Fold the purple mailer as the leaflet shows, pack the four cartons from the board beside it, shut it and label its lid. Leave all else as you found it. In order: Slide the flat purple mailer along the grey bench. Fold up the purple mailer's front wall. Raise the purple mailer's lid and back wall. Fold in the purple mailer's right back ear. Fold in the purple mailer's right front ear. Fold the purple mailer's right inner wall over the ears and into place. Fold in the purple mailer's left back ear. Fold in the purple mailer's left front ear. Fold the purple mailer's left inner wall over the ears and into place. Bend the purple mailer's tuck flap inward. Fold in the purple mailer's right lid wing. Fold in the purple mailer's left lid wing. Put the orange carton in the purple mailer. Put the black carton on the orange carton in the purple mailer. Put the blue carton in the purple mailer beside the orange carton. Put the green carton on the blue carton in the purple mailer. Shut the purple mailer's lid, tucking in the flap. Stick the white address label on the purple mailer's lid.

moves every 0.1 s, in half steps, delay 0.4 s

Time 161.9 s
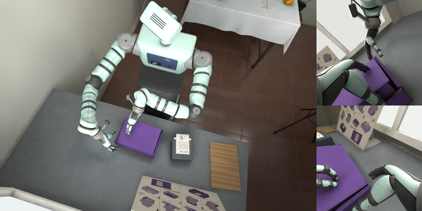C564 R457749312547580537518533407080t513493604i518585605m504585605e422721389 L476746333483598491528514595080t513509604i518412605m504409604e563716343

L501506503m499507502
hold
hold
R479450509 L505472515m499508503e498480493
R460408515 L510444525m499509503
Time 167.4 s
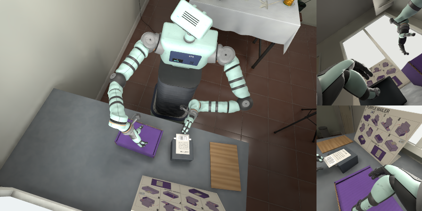C564 R496734315544580541525533409079t513493604i518585605m504585605e458713388 L553750326453540421503590544032t513483604i518439605m503438605e644729366

Lt500497500i500505500m500504500
L500496500t499496500i500505500m500504500
Li500505500m500504500
Lt500496500i500505500m500504500
Lt500496500i500505500m500504500
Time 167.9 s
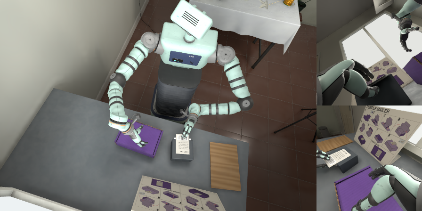C564 R496734315544580541525533409079t513493604i518585605m504585605e458713388 L553750320453540421502590544021t513479604i518446605m503443605e643727365

Lt500496500i500505500m500504500
Lt500496500i500505500m500504500
Lt500496500i500504500m500504500
Lt500496500m500504500
Lt500496500m500504500
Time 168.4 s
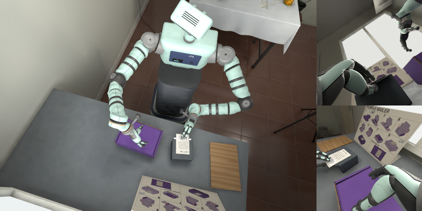C564 R496734315544580541525533409079t513493604i518585605m504585605e458713388 L553750320453540421502590544010t513474604i518453606m503449605e643727365

Lt500496500m500505500
Lt500498500i500504499m500501500
Lt501493497i499507497m500502498
Lt501488495i499510496m500504497
Lt501486495i499510496
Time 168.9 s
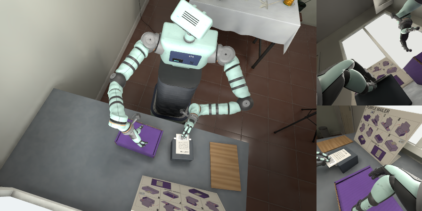C564 R496734315544580541525533409079t513493604i518585605m504585605e458713388 L553750320453540421502590544001t513470604i518457606m503454605e643727365

R495496502497502501500 L501496503t501488495
R463494501487514501500 L502482505m501505498
R427492501477526500500 L503464510t501489496
R410490501470530500500 L500442513i497509496
R408492502468532501500 L498422512t501492497i497507497m500502499e506460489
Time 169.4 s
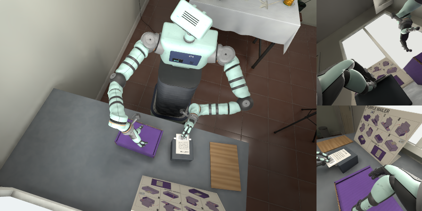C564 R496734315544580541525533409079t513493604i518585605m504585605e458713388 L553750320453540421502590544000t513468604i519459605m503454605e643727365

R411494499468532501500 L504400506t501494498i498506498e511444489
R410498494470532501500 L502392505e510440491
R410500494470532500500 L464436506500504500500e472472483
R417502494472528500500 L414488506500510500500i499505498e427508473
R448502497483518500500 L372506505500514500500e392518468
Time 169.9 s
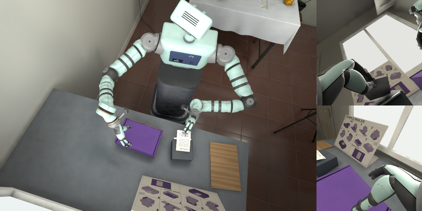C564 R475733313550586508500509400079t513493604i518585605m504585605e445718400 L553736322453540421503590544000t513467603i518459605m504455605e645721364

L352500507500518500500t502491497i499506498e373510474
L362496510497518501500t502490496e382500484
R504496501499500502500 L382496512497516501500t502488496i499507497m500503498e398496494
L391496511500514500500t502489496e406494499
L392498509500514500500t502489496i498509496m500504498e406490505
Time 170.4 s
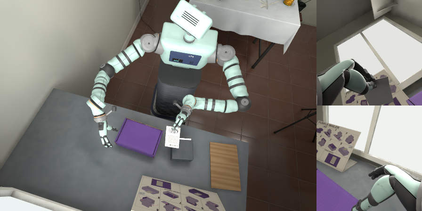C564 R455734311548585478478488403079t513493604i518585605m504585605e437724413 L531726323447540425506590544000t512468604i518460605m504456605e633716358

R503496503 L393502507500514500500e406490512
L399500507500514500500e412490518
L438498507500510500500
hold
R506496502 Lt502491497i499508496
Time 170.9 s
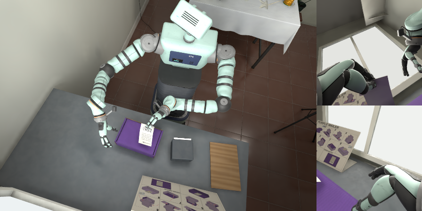C564 R455734310548585478478487403079t513493604i518585605m504585605e437724413 L501726325438540432511590542000t513467603i518459605m503455604e604715356

Lt502493498i499507497m501502499
hold
hold
L500516500500508500500
R508496501 L500532500500514500500
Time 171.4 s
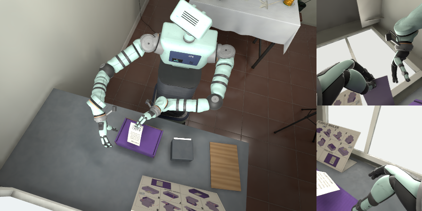C564 R456734311548585478478487403079t513493604i518585605m504585605e437724413 L487726325433540437514590541000t513467603i518459605m503456604e592714359

R541498492 L505536504
R576502486 L507534511e498518506
R590512482 L508530518
R585522483 L509528522
R567534487 L509528521
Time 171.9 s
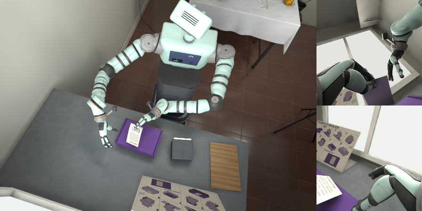C564 R457734310548585478477487403079t513493604i518585605m504585605e437724413 L486731325430540441517590540000t513467604i517459605m504456604e593715359

R547536490 L508530518
R527534495 L505532515
R511528498 L505530510e495516507
R506524500 L504516506
R506522502 L503504503
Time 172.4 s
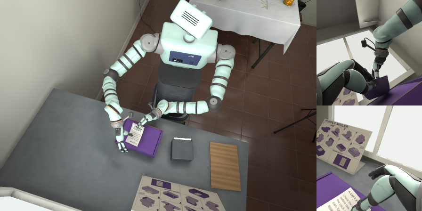C564 R476739306548585478478487403079t513493604i518585605m504585605e443729407 L488740329430540441517590540000t513467604i517459605m504456604e594721360

hold
R506512502t498501500 Lt502494498i500507497m499500500
Rt496502500 Lt502492498i500508497m499501500
Rt494503500 Lt502494498i500507497
Rt493504501 L500496500t501497499i499504498m500500501
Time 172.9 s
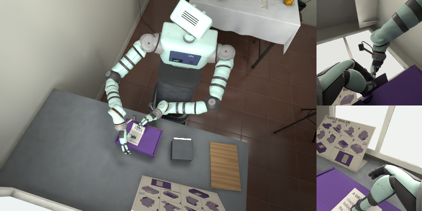C564 R479747305548585478478488403080t516492604i518585605m504585605e446733406 L489746332430540441517590540000t513467604i517458605m504457604e593725362

Rt492505501 L500494500t500499500i499502500m501500500
Rt491505501 L500494500t500501500i499500500m500499500
Rt490506501 L500494500t500501500i500499500m500498499
Rt489506501 L501494503t500502500i500498500m500497500
Rt489507501 L502494505t500503500i500497500m500497500
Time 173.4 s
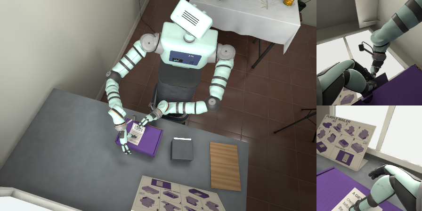C564 R480748305548585479478489403081t517491604i518585605m504585605e446733406 L489746331430540441517590540000t513467604i518458605m503457604e593725362

Rt488507501 L504494508t501505500i500493500m500494501
L509492521t501505500i500492500m500494501
Rt487508501 L515490535t502504500
L517492545i500496500m500497501e513508499
Rt487514502 L519492548t503500499e513508500
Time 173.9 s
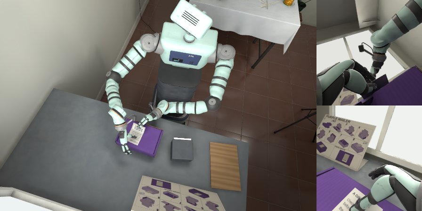C564 R480748305549585479477489403081t516491604i518585605m504585605e446733406 L489745332430540441517590540004t512472605i518456605m504454604e593725362

Rt487516503 L513494535t504498499e508506501
Rt488519503 Lt504497499
Rt489521503 L504496508t505496499
Rt489522503 Lt505496499
Rt489523503 Lt505495499
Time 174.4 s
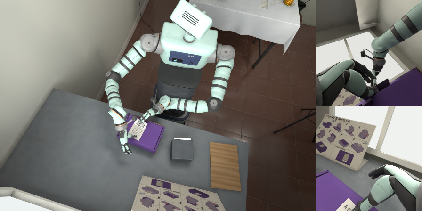C564 R480747305549585479477489403081t513485602i518585605m504585605e446733406 L492745340430540441517590540018t510479605i518448605m504448605e596727361

R500512496t490523503 Lt505495499
R500516496t490523503 L502498505t505495499
R500516496t490525503 L505498510t505496499
R500518494t490526503 L506496517t504497500
R501518492 L508496518t499499501
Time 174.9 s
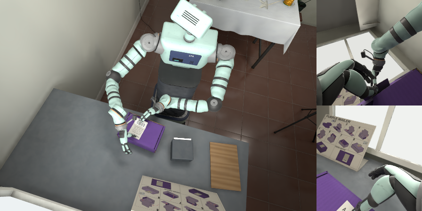C564 R480747305549585480477490403081t512488603i518585605m504585605e446732406 L492744341430539441517590540016t511477604i518448605m504448605e597727362

R500518489t489527503 L510498514t497500501
L506500507
hold
Rt488525502
hold
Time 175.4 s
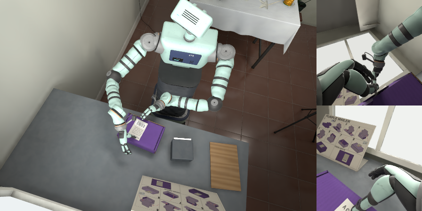C564 R480747305549585480478490403080t514493604i518585605m504585605e447732405 L494744346430540441517590540013t515474604i518448605m504448605e598729362

Rt488526501 L501498498
hold
L500498496
R500518496t488525501 L498500493
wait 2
Rt487524500
Rt487523500
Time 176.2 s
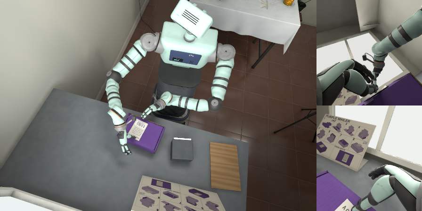C564 R480747304549585480478490403080t513493604i518585605m504585605e447732405 L494744346430540441517590540013t513474604i518448605m504448605e598729362

R502506501493502502500 L516492497t500505500i500494500m500494500
R505486510493504502500 L546482496t500511500i500489500m500488500e544486485
R510478529495506502500t488515499 L570472485t500516500i500484500m500484500e567474480
R516482559495508502500t493504499 L580466474t500519500i500482500m500482500e580466481
R521488574495506502500t503490500 L586464470t500519500i500481500m500482500e585460485
R525492571t510481500 L585466468t500519500i500484501m500482500e585458489
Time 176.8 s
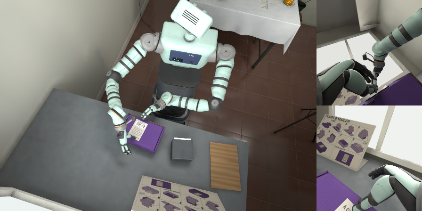C564 R480746305549585480477490403072t512501606i518585605m504585605e447732405 L495743346430540441517590540014t513474605i518447605m504447605e599729362

R524496560500498500500t511481499 L582468458i500488500e583456495
R522502551t508487499 L579472448e578454502
R518512539 L560480459e558464505
R509522522t502497500 L530488481
R502522511 L508496496
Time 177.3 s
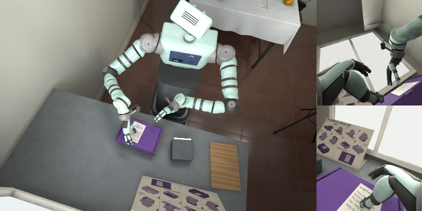C564 R483744318546585475472487405066t504507605i518585605m504585605e440733416 L516736339430540441517590540065t513499605i518421606m503422606e621720357

R500510504
R501504503500500500500
hold
hold
Rt498499499
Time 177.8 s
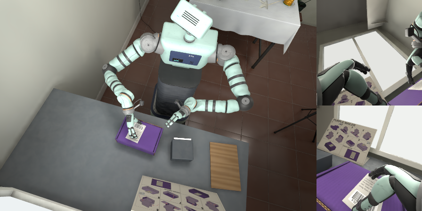C564 R487747326547585475473487405079t512494604i518585605m504585605e437736422 L528731330430540441517590540078t513507604i518417606m503415606e633712358

L501498503
Rt497499499
Rt497499500 L503498503
hold
Rt496500500
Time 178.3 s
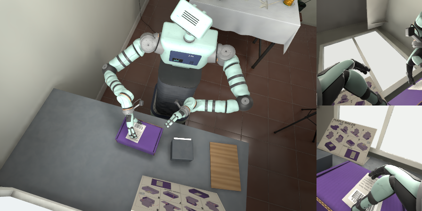C564 R487748327547585476473488404079t514494605i518585605m504585605e437736422 L528732330430540441517590540078t513507604i518417606m503415606e633712358

hold
R502496501
R497466501
R483432506
R436420517t501500500e472456517 L501496503
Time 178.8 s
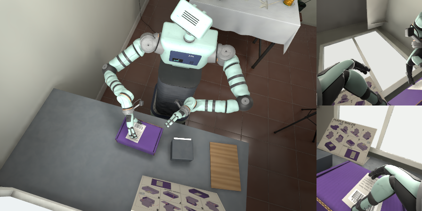C564 R487748327547585476473488404079t514493604i518585605m504585605e437736422 L528732331430540441517590540078t513507604i518417606m503415606e633712358

R388430524
R364456526t502500500
R369480524
R420492513
R477496504
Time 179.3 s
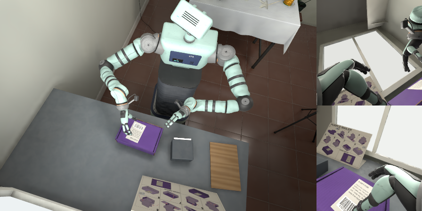C564 R477735329547585476473487405079t511493604i518585605m504585605e434729423 L528732331430540441517590540078t513507604i518417606m503415606e633713358

R502498501
hold
L505492504
L521472501
L539452498
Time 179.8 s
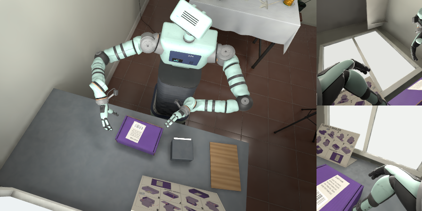C564 R455731332547585475473487405079t512493604i518585605m504585605e428722434 L528732331430540441517590540078t513507604i518417606m503415606e633713358

L548442497e545452510
L546444498e543450512
L528464500
L510486502
hold
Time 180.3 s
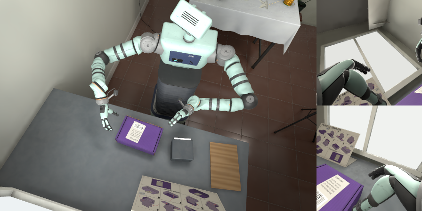C564 R455731332547585475473487405079t512493604i518585605m504585605e427722434 L534725330430540441517590541078t513507604i518417606m503415606e638709359

hold
hold
hold
hold
hold
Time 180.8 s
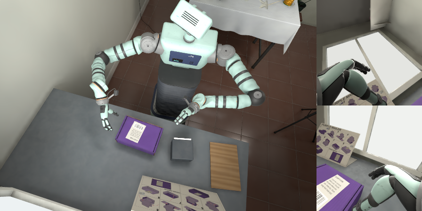C564 R455731332547585475473487405079t512493604i518585605m504585605e428722434 L538719330430540441517590541078t513507604i518417606m503415606e644702360

hold
hold
hold
hold
hold
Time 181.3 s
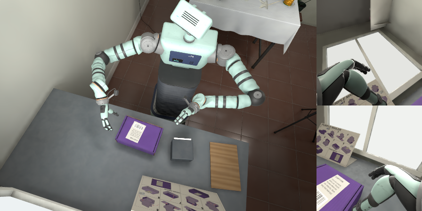C564 R455731332547585475473487405079t512493604i518585605m504585605e428722434 L538719330430540441517590540078t513507604i518417606m503415606e644702360

hold
hold
hold
hold
hold
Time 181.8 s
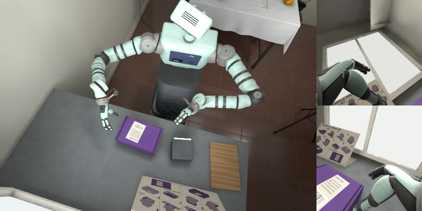C564 R455731332547585475473487405079t512493604i518585605m504585605e428722434 L538719330430540441517590540078t513507604i518417606m503415606e644702360

done
